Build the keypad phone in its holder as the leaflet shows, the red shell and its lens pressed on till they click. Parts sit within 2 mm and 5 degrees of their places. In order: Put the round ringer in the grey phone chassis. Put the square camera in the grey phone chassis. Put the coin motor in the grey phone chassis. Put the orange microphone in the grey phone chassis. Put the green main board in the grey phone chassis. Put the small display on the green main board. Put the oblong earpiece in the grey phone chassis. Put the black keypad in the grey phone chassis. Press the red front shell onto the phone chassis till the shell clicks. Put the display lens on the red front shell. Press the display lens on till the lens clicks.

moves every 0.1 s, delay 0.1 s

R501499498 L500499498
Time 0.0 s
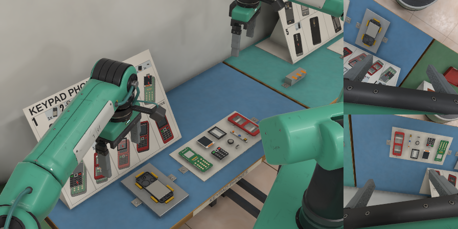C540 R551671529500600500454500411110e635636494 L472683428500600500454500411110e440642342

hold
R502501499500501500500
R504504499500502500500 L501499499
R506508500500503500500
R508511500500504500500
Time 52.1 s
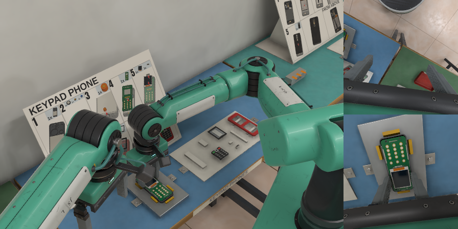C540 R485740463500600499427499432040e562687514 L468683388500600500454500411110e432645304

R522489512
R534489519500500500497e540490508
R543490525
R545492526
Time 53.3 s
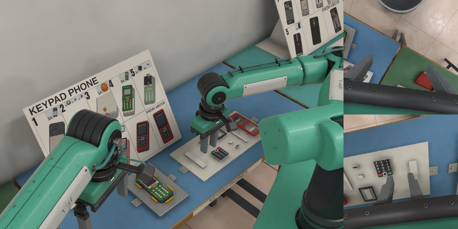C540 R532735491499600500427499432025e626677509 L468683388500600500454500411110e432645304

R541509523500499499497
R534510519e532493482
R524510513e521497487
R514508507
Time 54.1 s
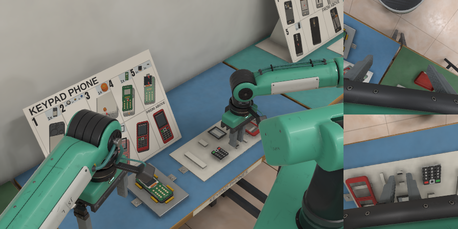C540 R550742502499600500427499431022e642673500 L468683388500600500454500411110e432645304

R501503498
R501506498500501500500
R501506499
R500503500
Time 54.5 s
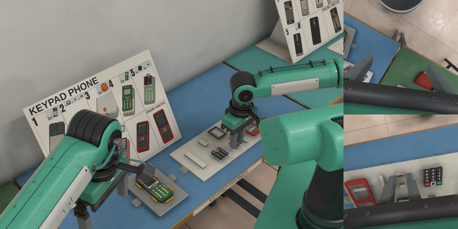C540 R551744502500600499427499432022e642673500 L468683388500600500454500411110e432645304

R500500499
hold
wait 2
R500499499501500500497
hold
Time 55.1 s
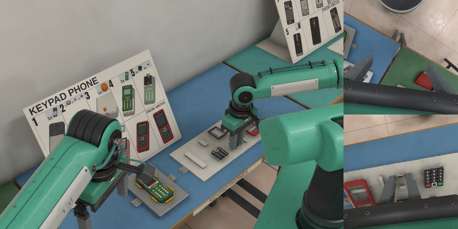C540 R550744502499600499427499432022e642673500 L468683388500600500454500411110e432645304

R501499499500500500497
hold
R501499499500500500497
hold
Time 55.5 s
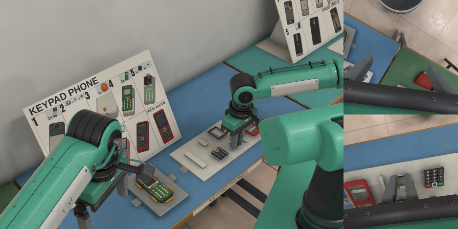C540 R551744502500600500427499432015e642673500 L468683388500600500454500411110e432645304

hold
hold
R500497499
R500494499
R497490497
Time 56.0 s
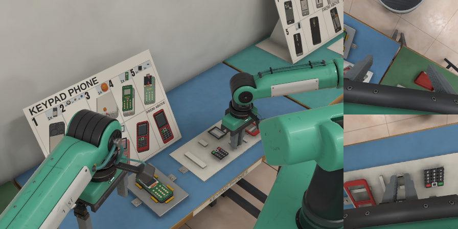C540 R550744502500600500427500432015e642673500 L468683388500600500454500411110e432645304

R491486494
R478484489
R463484483
R454486478
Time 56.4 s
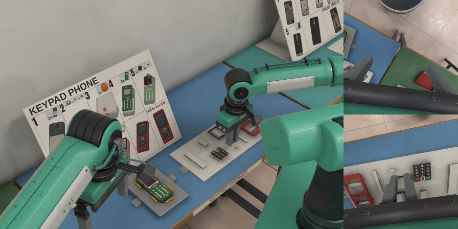C540 R542738498500600500427500432015e634675505 L468683388500600500454500411110e432645304

R451489476
R451491476
R452494476e442507519
R452496476
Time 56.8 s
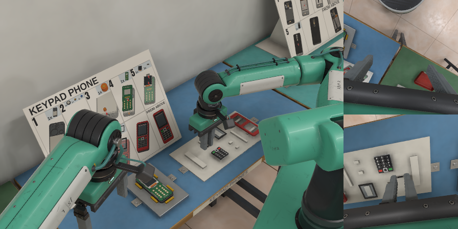C540 R524735490500600500427500432015e617679512 L468683388500600500454500411110e432645304

R452498477
R452501476
R452502476
R452503476
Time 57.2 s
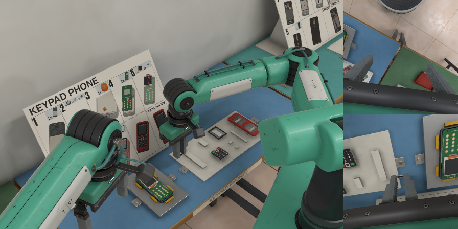C540 R501735479500600500427500432015e586682517 L468683388500600500454500411110e432645304

R452505476
R456506478
R464506482
R475506487
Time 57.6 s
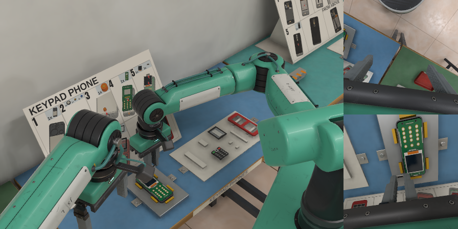C540 R485737472500600499427500432015e568685515 L468683388500600500454500411110e432645304

R486505492
R494504496
R498501498
hold
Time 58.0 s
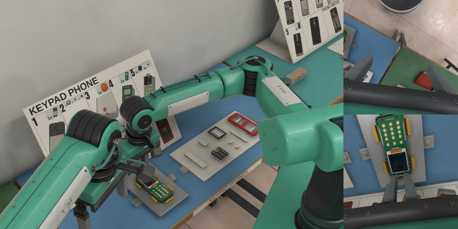C540 R479739469500600499427500432015e560687513 L468683388500600500454500411110e432645304

hold
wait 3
R501499500
hold
hold
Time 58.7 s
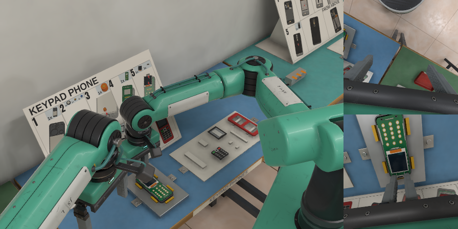C540 R479739469500600499427500432015e560687514 L468683388500600500454500411110e432645304

hold
R501502499
R501505498
R501505498
R500503499
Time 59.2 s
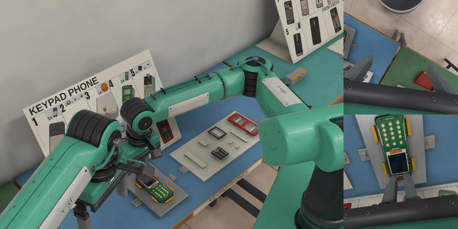C540 R479741469500600499427500432015e560688513 L468683388500600500454500411110e432645304

hold
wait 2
R501499499500500500505
hold
hold
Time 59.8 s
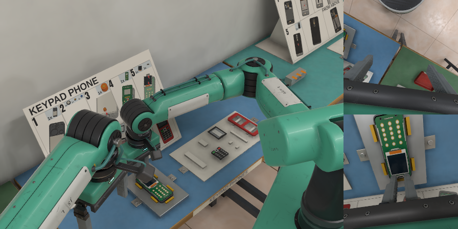C540 R479741469500600499427500432020e560688513 L468683388500600500454500411110e432645304

hold
R500497499e498495500
R500493499e498494500
R504490501
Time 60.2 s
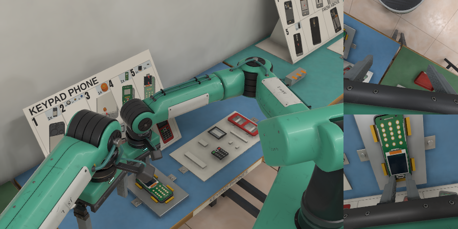C540 R479741469500600499427500432020e560686514 L468683388500600500454500411110e432645304

R510489503
R521489508
R534489513
R544490517500500500524
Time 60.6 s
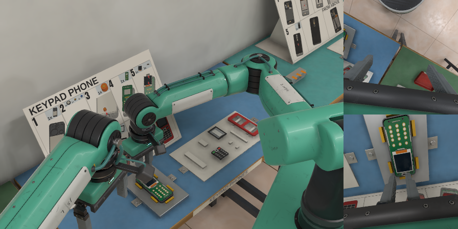C540 R485737471500600499427500432020e569684516 L468683388500600500454500411110e432645304

R547492518
R547494518
R546497518
R546499518
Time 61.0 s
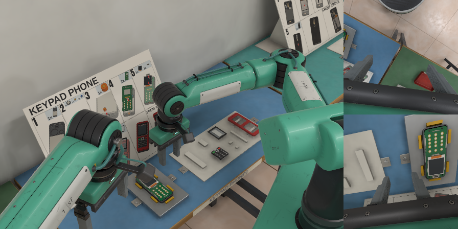C540 R504734479499600500427499432044e591682517 L468683388500600500454500411110e432645304

R546501518
R547503518
R547506518
R542508516
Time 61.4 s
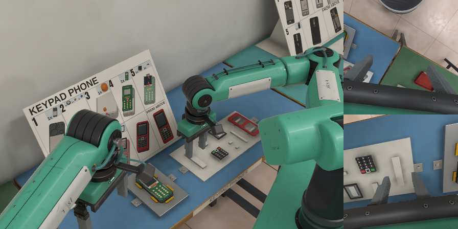C540 R521735486499600500427499432044e609680514 L468683388500600500454500411110e432645304

R535509513
R525509509
R515508505
R508506502
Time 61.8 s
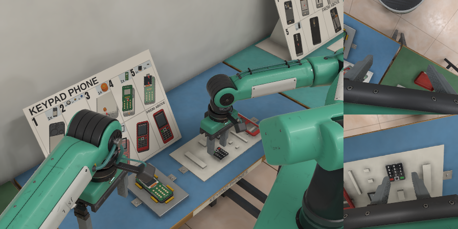C540 R536739492499600500427499432044e628677508 L468683388500600500454500411110e432645304

hold
hold
hold
hold
R500503499
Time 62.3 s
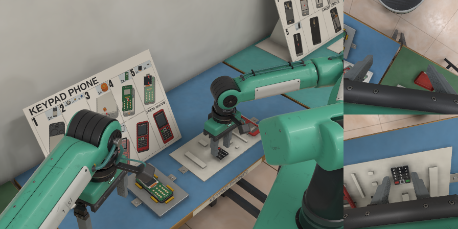C540 R537741493500600500427500432044e628676508 L468683388500600500454500411110e432645304

R500507498
R500508498
R500504499
R500501499
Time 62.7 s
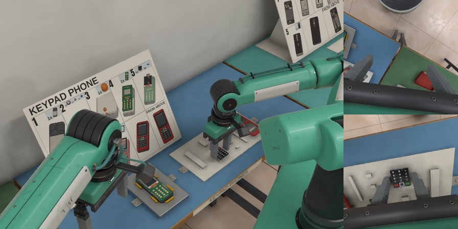C540 R537744492500600500427500432044e628677508 L468683388500600500454500411110e432645304

hold
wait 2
R500499499500500500497
hold
R501499499500500500497
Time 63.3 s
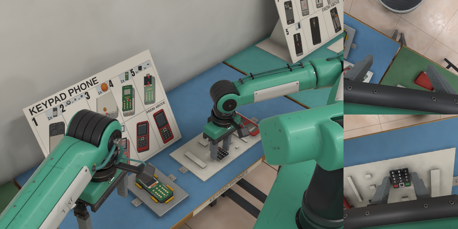C540 R537744492500600500427500432041e628677508 L468683388500600500454500411110e432645304

hold
R501498499501500500497
R500498499
R500499499500500501497
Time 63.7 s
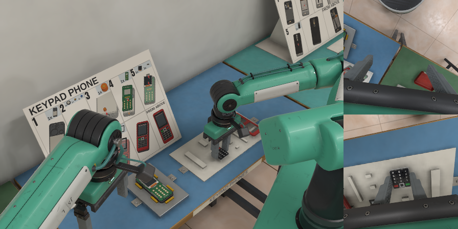C540 R537744492500600500427500432036e628677508 L468683388500600500454500411110e432645304

R500499499
R501497499500500500500
R500494499
R497490496
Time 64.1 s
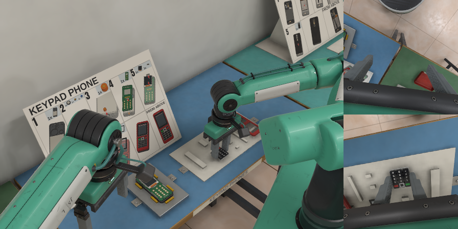C540 R537743492499600500427499432035e628677508 L468683388500600500454500411110e432645304

R492485491
R482483483
R469483472
R460485465e445508519
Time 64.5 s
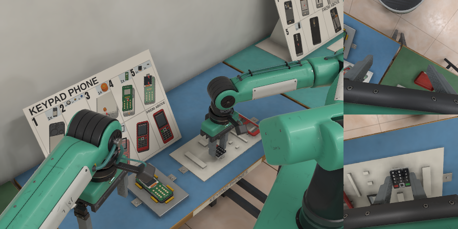C540 R532738488499600500427499432035e619679512 L468683388500600500454500411110e432645304

R458489462e437506516
R459494462
R459498462
R459501463
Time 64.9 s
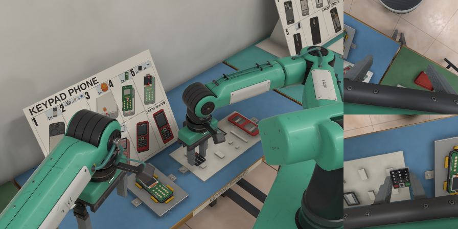C540 R514734473500600500427500432035e592682517 L468683388500600500454500411110e432645304

R459505462
R463507465
R469508471e452506493
R478507480
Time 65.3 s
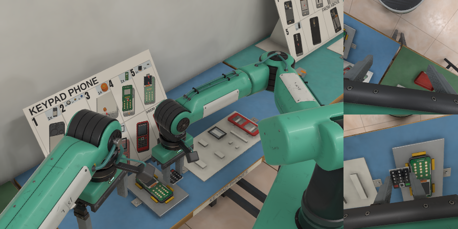C540 R498737459500600500427500432035e568686515 L468683388500600500454500411110e432645304

R487506487
R495504493
hold
R500500499
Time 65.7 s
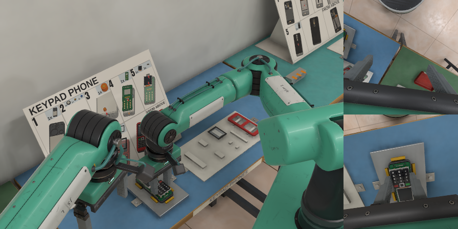C540 R493739454500600500427500432035e563687514 L468683388500600500454500411110e432645304

hold
hold
R500502499
R500505499
R500505499
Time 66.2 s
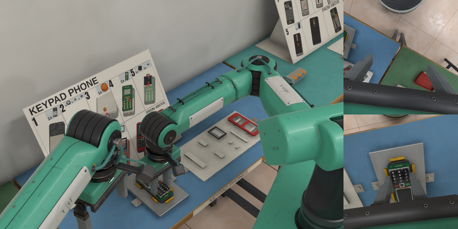C540 R493740454500600500427500432035e563687514 L468683388500600500454500411110e432645304

R501503499
R501501499
hold
hold
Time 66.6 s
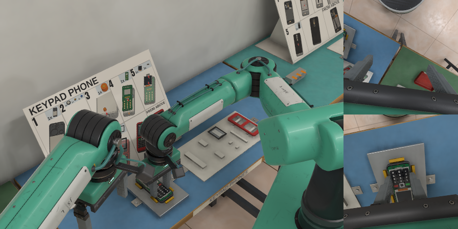C540 R493742454500600500427500432035e563688514 L468683388500600500454500411110e432645304

R501499500500500500505
hold
hold
R500499499
R500497499
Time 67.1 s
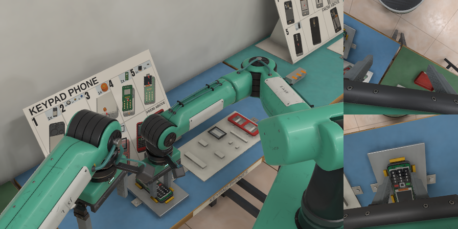C540 R493742454500600499427500432040e563688514 L468683388500600500454500411110e432645304

R500493499
R503491502
R508490506
R517491516
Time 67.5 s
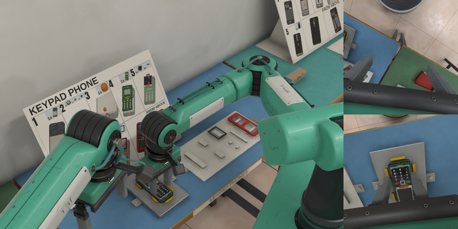C540 R494739455500600499427500432040e565687515 L468683388500600500454500411110e432645304

R527490528
R534491536500500500516
R537492538
R536494537
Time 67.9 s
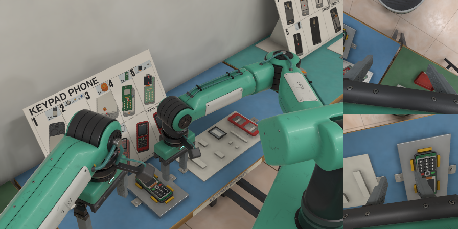C540 R507735469499600499427499432056e586684517 L468683388500600500454500411110e432645304

R536496537
R536497537
R536497537
R536497538
